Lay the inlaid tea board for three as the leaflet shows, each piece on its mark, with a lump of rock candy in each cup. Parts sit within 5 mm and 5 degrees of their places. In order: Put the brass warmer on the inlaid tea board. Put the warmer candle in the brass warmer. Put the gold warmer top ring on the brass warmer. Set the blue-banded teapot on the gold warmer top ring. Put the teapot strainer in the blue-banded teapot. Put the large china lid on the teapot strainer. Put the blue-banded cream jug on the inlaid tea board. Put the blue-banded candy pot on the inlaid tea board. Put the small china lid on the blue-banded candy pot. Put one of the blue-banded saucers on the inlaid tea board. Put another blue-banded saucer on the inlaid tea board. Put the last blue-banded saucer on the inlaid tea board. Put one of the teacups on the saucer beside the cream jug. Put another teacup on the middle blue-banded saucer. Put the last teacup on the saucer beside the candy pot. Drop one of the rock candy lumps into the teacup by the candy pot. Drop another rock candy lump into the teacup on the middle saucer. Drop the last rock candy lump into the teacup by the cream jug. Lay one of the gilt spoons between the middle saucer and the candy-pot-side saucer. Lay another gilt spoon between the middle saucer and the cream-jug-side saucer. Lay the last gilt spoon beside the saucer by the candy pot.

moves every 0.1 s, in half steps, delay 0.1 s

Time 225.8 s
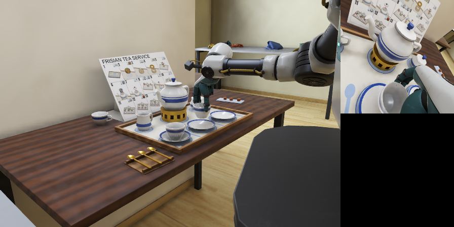C518 R530576510499600500470500595061t515509624i524584626m506585625r490543556l478542551e593527426

hold
hold
R500510497
R499526496
R499538496
R497534497
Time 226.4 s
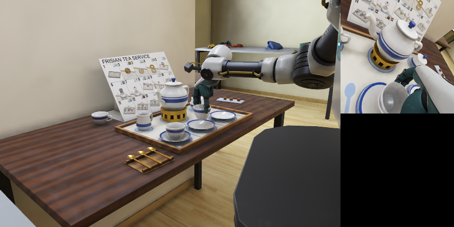C518 R530579510500600500470500595061t515509624i524584626m506585625r490543556l478542551e592529425

R500528497
R500520497t500513499
R500510497
R500500497
hold
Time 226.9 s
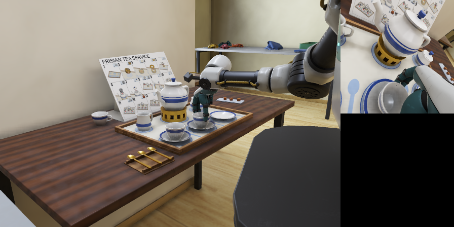C518 R530586510500600500470500595061t515509624i524584626m506585625r490543556l478542551e588534423

hold
Rt500507500i500497500m500497500
Rt501500500i500500501m500499500
Rt500498500i500502500m500502500
Rt500496500i500504500m500504500
Rt500491500i500509499m500509500r500499502l500499501
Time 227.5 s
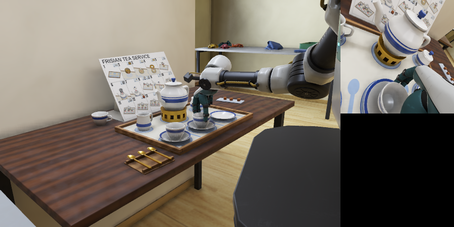C518 R530586510500600500470500595064t515507624i524586626m506586626r490543556l478542551e588534423

Rr501497503l500500503
Rt500495500r500498506l500499503
Rt500499500r500499504l501498506
Rr500500503
Rr500500502l500500503
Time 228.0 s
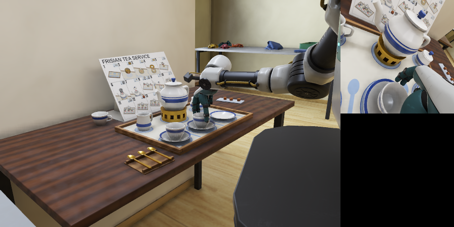C518 R530586510500600500470500595081t515499624i524594625m506595626r490540561l478540555e588534423

Rr500500502l500500502
Rr500500502
Rr500500502
R500492497t500497500i500503500m500503500r500500502
R500472497
R497452494t500498500
